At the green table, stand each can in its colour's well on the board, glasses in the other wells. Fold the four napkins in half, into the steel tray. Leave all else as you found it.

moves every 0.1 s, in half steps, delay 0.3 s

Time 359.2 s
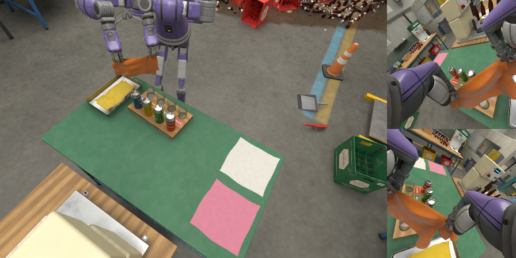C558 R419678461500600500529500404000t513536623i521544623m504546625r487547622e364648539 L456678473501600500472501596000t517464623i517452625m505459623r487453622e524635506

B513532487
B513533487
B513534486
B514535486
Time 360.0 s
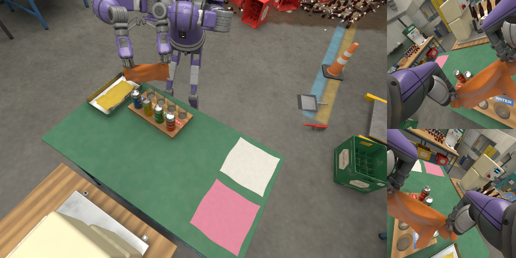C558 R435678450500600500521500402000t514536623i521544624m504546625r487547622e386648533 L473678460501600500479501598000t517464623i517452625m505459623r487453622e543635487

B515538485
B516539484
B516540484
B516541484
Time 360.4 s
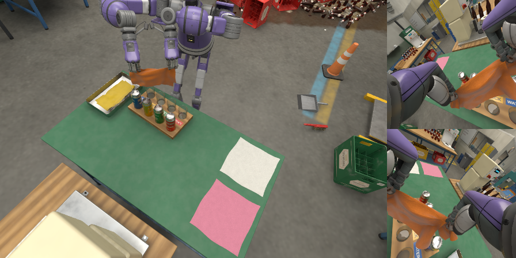C558 R444678444500600500517500401000t514536623i521544624m504546625r487547622e398648528 L482678451501600500484501599000t517464623i517452625m505459623r487453622e553635476

B516541484
B516541483
B516540483
B516540484
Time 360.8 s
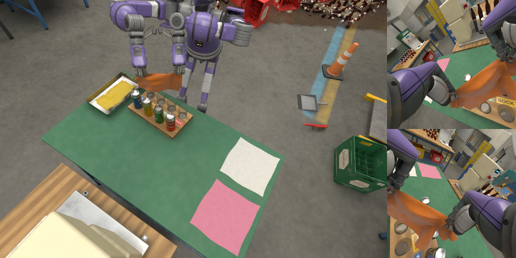C558 R453678436500600500512500401000t514535623i521544624m504545625r487547622e411648523 L491678442501600500489501599000t517464623i517452625m505459623r487453622e564635463

B516539485
B516539484
B515539484
B515539484
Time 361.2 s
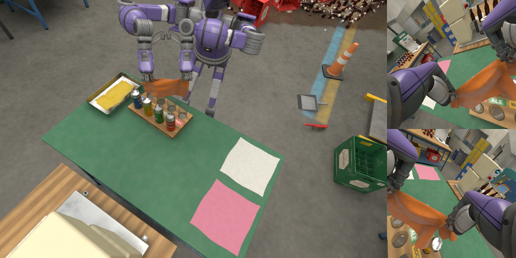C558 R461678428500600500507500400000t514535623i521545624m504545625r487547622e424648517 L500678432500600500494501600000t517464623i517452625m505459623r487453622e574635449

B515539485
B515537486
B515537485
B514536485
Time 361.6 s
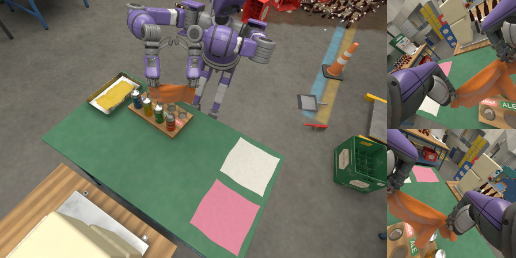C558 R469678420500600500502500400000t514535623i521545624m504545625r487547622e437648510 L508678422501600499499501600000t517464623i517451625m505459623r487453622e582635435

B514534486
B513533487
B513532487
B512531488
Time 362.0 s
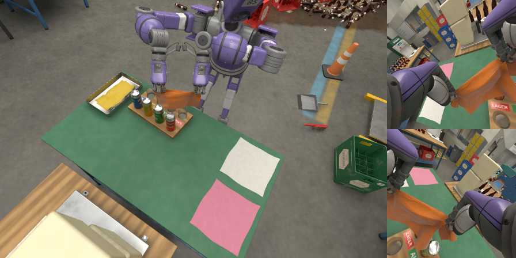C558 R476678412500600500498500400000t514535623i521545624m504545625r487547622e448648503 L515678412500600500503500600000t516463623i517451625m505459623r487453622e590635422

B512530488
B511529488
B510527489
B510525490
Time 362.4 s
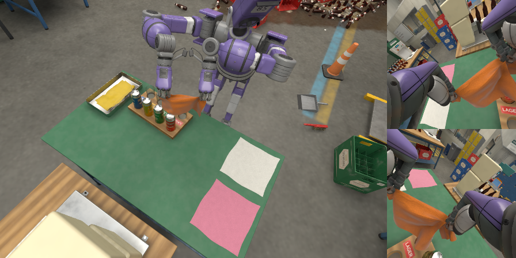C558 R482678404500600500494500400000t514535623i521545624m504545625r487547622e458648497 L521678403500600499507500600000t516463623i517451625m505459623r487453622e596635410

B509523491
B509522491
B508520492
B507518493
